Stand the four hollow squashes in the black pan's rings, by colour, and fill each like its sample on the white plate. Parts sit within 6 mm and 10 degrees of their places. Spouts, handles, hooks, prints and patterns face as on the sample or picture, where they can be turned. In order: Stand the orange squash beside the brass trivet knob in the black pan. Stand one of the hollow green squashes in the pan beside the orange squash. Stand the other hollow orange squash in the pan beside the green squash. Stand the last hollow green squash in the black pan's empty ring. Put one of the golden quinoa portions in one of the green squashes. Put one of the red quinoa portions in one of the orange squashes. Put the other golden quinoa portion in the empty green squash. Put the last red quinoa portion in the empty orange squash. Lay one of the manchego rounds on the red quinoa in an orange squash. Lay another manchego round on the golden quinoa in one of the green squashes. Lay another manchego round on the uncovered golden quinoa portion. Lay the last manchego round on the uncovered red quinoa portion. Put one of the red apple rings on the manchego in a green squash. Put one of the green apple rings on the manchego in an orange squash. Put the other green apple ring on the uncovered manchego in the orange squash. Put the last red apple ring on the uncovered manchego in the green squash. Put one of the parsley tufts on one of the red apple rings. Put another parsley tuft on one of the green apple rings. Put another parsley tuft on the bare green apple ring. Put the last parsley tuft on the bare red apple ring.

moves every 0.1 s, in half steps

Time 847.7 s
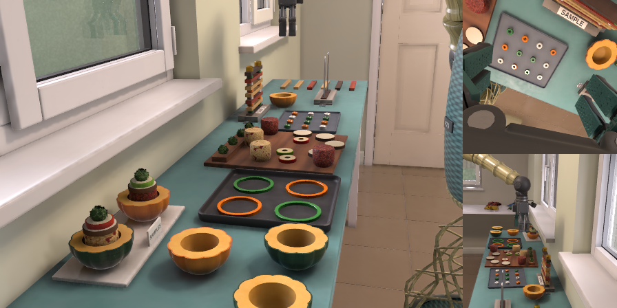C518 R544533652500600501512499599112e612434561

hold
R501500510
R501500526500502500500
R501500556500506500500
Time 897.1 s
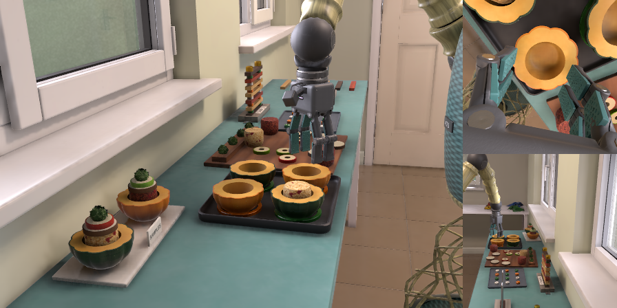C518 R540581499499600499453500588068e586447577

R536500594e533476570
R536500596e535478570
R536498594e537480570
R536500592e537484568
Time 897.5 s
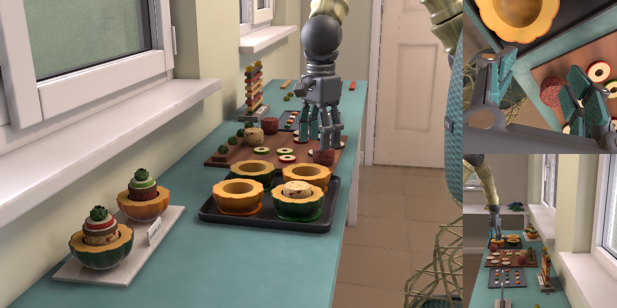C518 R548581519499600499453500588068e594442593

R533500586e536486564
R524500565e528490549
R515500540e520494530
R506500519
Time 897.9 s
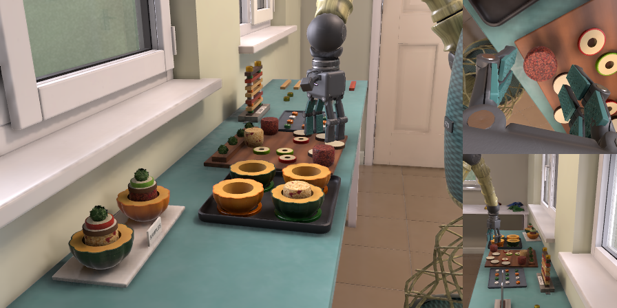C518 R552581532500600499453500588068e601440605

R503500506
hold
hold
R500500500
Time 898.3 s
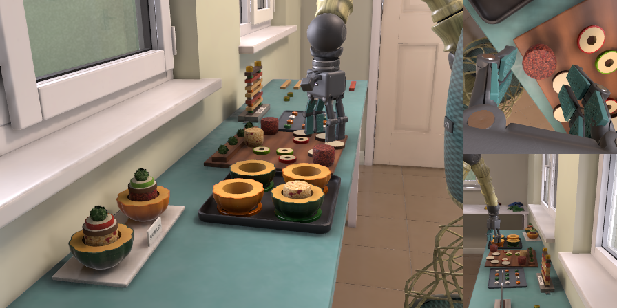C518 R553581532500600500453500588068e601440605

R500500500
R500508498
R498522496
R498534496
R500538498
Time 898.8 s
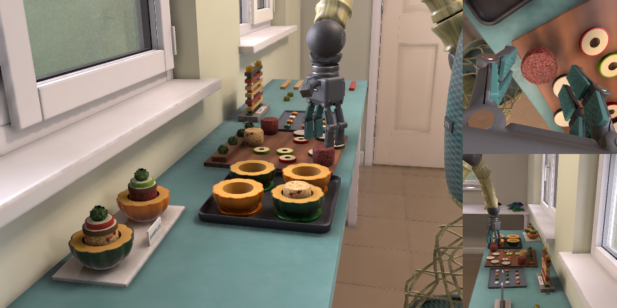C518 R552585532500600500453500588068e598441602

R500530500
R500520500
R500512500
hold
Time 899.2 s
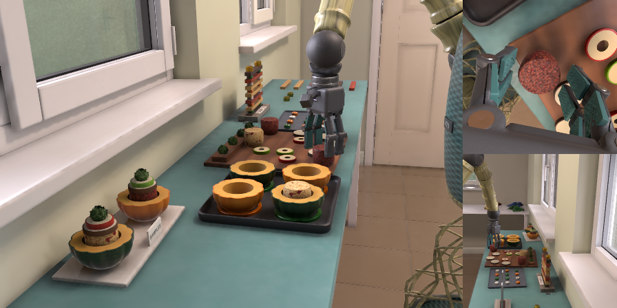C518 R552590532500600500453500588068e596442599

R500500498
R500500498500500500482
hold
R500500500
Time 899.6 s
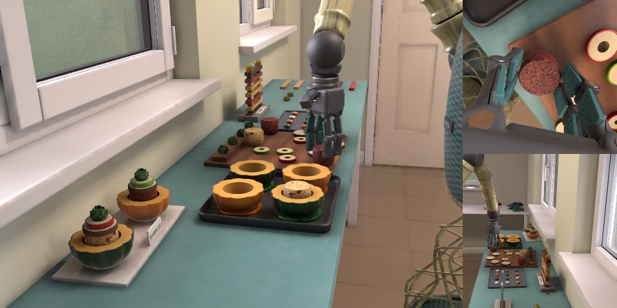C518 R552590532500600500453500588052e596442598

hold
hold
hold
R500484500
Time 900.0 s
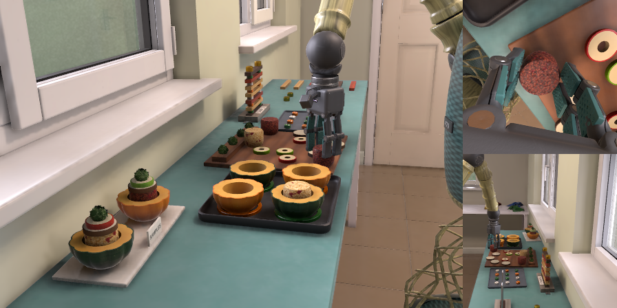C518 R552590532500600500453500588051e596442599

R498466496e513494523
R482448482e511496521
R463440462e503498506
R446448442e486506484
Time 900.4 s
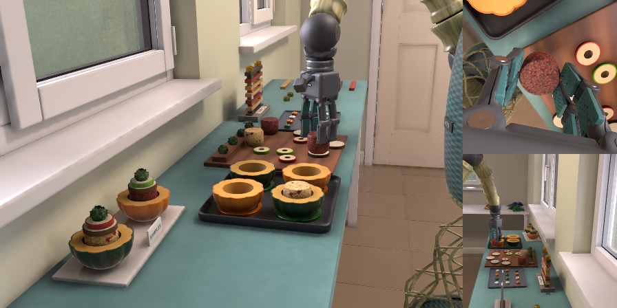C518 R547579526500600500453500588051e598441602

R437464433e467516466
R430480428e456522453
R426488427e453526448
R428494427e452530444
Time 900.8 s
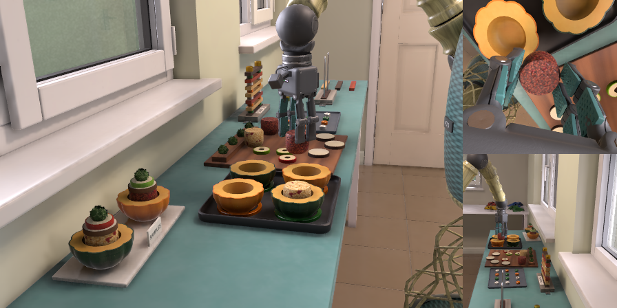C518 R532574511500600501453500588051e589445592

R430496426e454532443
R428498425e454536441
R428500425e454540441
R428502427
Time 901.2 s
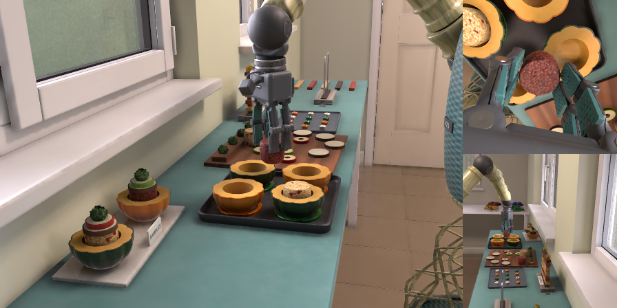C518 R516574495501600501453500588051e579454580

R428504427
R430506428
R435508434
R451508450
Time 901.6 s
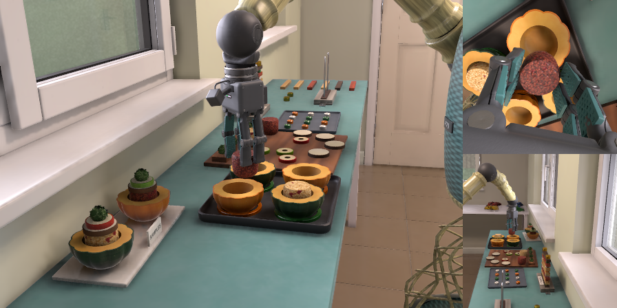C518 R501575480501600501453500588051e570464566

R470510470e479528476
R486506488
R496502497
hold
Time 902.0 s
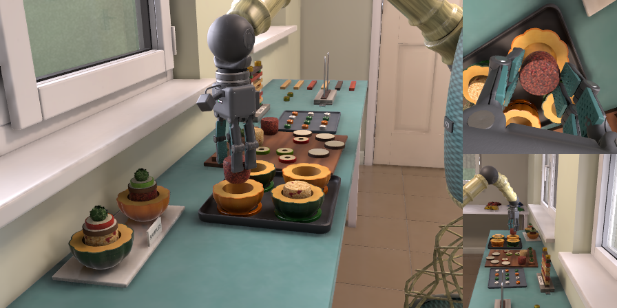C518 R499577477500600500453500588051e567468562

hold
R502512500
R502524500
R502540498
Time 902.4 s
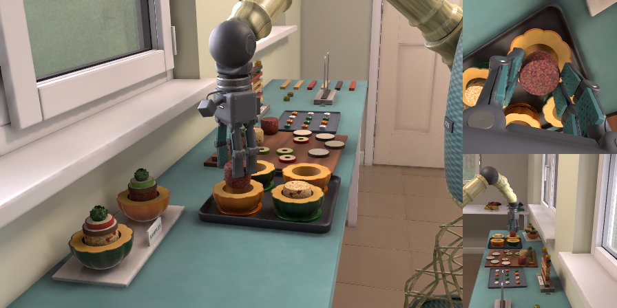C518 R499580477500600500453500588051e566469562

R502550500
R500540500
R500522500500502500517
R500508500
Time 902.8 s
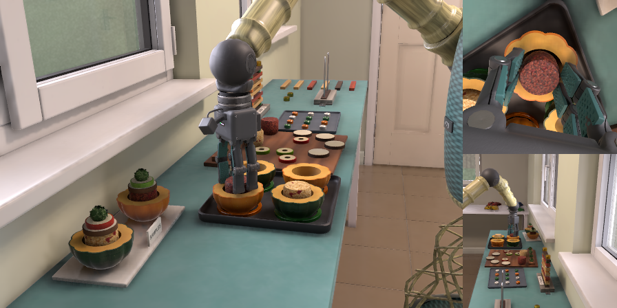C518 R499588477500600500454500589057e564472560

hold
hold
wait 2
R500482502
R502466512
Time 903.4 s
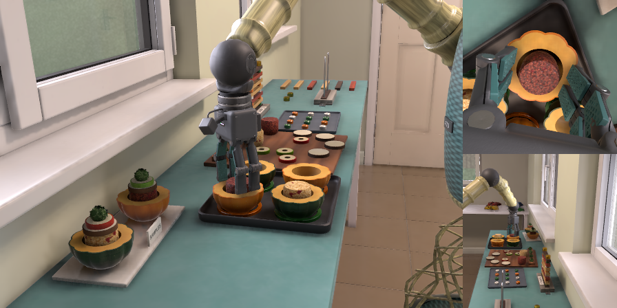C518 R499587477500600500454500589068e565471560

R506466548500506500500e516472544
R511476585500512500500e519464568
R513486605500516500500e524460576
R514492609500522500500
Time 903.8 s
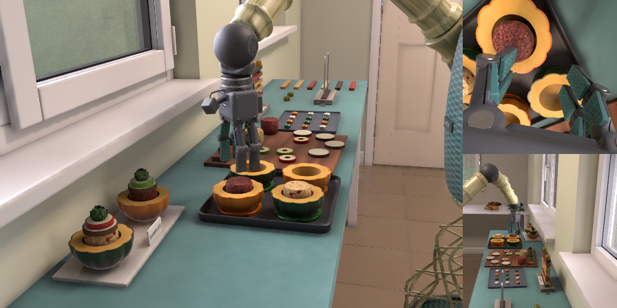C518 R501581493499600500461500592068e569464572

R514496609500524500500
R512498611500524498500
R514498611500524498500e529474569
R514500609502522500500e528476565
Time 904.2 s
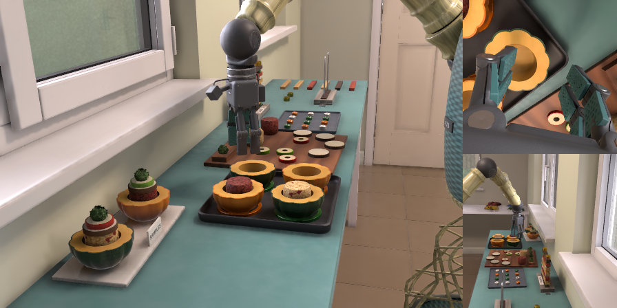C518 R503581514500600499476501597068e576456587

R512500609502522500500e532478562
R512498609502524500500e534478560
R514500611502524500500
R514500607500524500500
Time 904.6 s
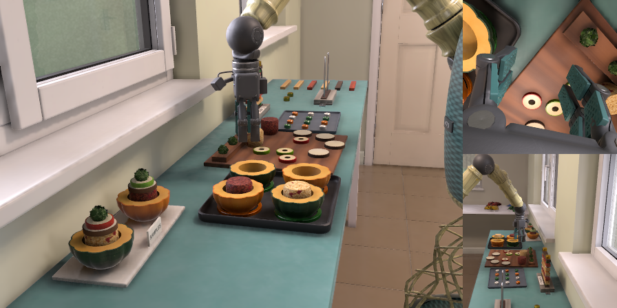C518 R507581541499600500496500600068e583451601

R514500607500524498500
R512498607502522498500e533490556
R512500607502522500500e533492554
R513500603502524500500e533492550
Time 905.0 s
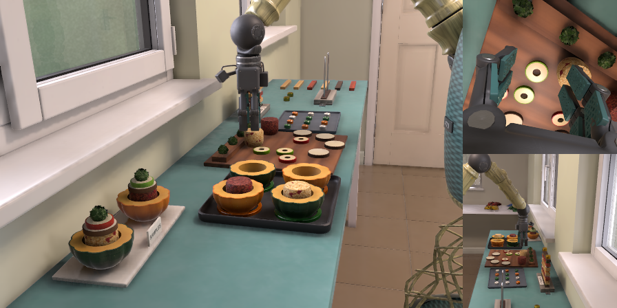C518 R509581565500600499513501599068e591449614

R510498579502520500500
R507500552502514500500
R501500524502508500500
hold
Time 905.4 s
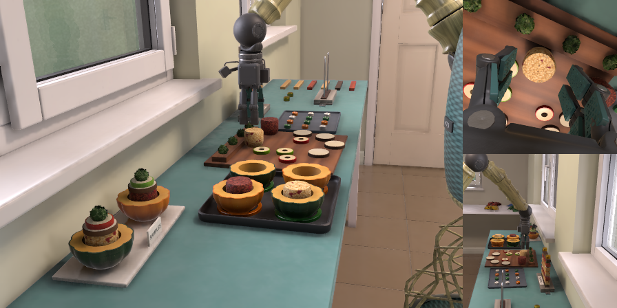C518 R511581577500600500525501597068e595448620

R500500500
hold
hold
hold
R503512496
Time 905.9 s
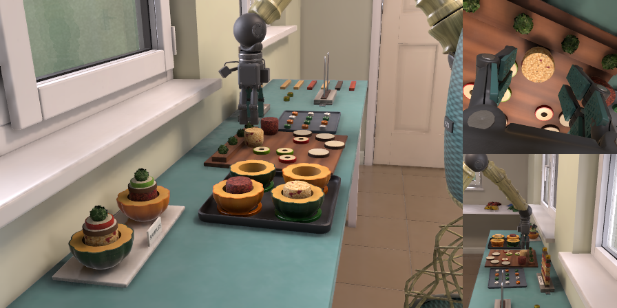C518 R511581577500600500525500597068e595448620

R505526495
R503536496
R502536498
R502528500
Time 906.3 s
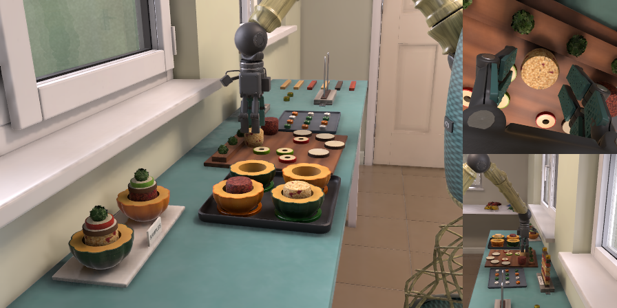C518 R512586577500600500525500597068e592449617

R502516500
R500506498
R500502498
hold
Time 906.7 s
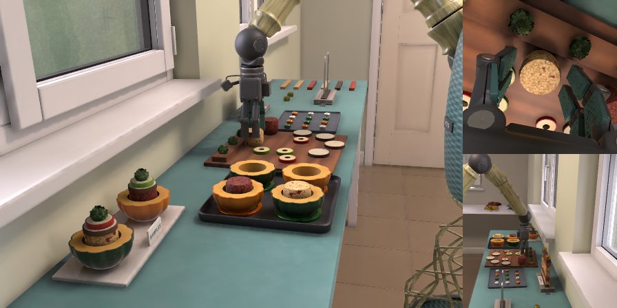C518 R512590577500600500525500597068e590450617

R500500500500500500482
hold
hold
hold
